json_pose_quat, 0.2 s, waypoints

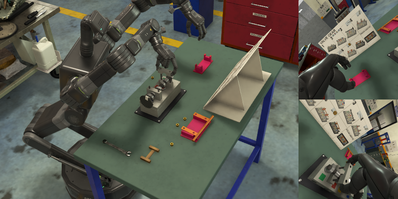R 459 31 1014, -11 -30 -95, 94 -33 0, 69, tips 15 5 124, 24 89 125, 7 90 125, -10 43 56, -22 42 51. L 568 284 1062, 0 0 -100, -93 37 0, 46, tips 14 -16 125, 24 -76 125, 6 -77 125, -10 -40 66, -21 -39 59. Camera 797 -1372 2119, -22 71 -67, 97 23 -7
{"right": {"position": [0.459, 0.031, 1.014], "rotation": [0.092, 0.805, 0.572, -0.132], "gripper": 0.069, "thumb": [0.015, 0.005, 0.124], "index": [0.024, 0.089, 0.125], "middle": [0.007, 0.090, 0.125], "ring": [-0.010, 0.043, 0.056], "little": [-0.022, 0.042, 0.051]}, "left": {"position": [0.568, 0.284, 1.062], "rotation": [0.000, 0.561, -0.828, 0.000], "gripper": 0.046, "thumb": [0.014, -0.016, 0.125], "index": [0.024, -0.076, 0.125], "middle": [0.006, -0.077, 0.125], "ring": [-0.010, -0.040, 0.066], "little": [-0.021, -0.039, 0.059]}}

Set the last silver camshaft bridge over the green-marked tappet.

{"right": {"position": [0.459, 0.032, 1.011], "rotation": [0.096, 0.800, 0.577, -0.132], "gripper": 0.055, "thumb": [0.016, 0.025, 0.123], "index": [0.023, 0.080, 0.125], "middle": [0.007, 0.080, 0.124]}, "left": {"position": [0.567, 0.284, 1.062], "thumb": [0.015, -0.016, 0.124]}}
